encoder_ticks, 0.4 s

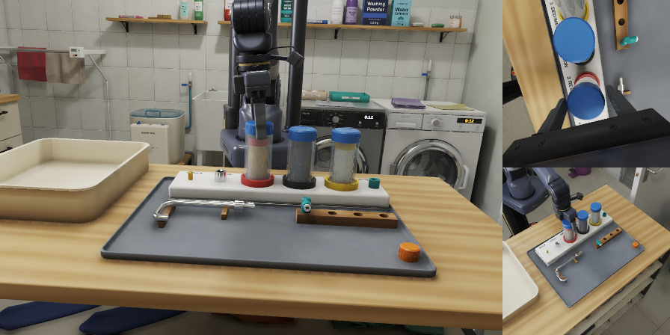R joints 17 37 71 7 73 -101, 549 -127 155, 2 11 -99, 99 -15 1, 73. Torso joints 513. Camera 1370 -334 318, -93 22 -28, 22 98 3
2246,2468,2852,2123,2880,899,73,513

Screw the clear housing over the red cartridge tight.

2215,2464,2854,2051,2875,397,73,513
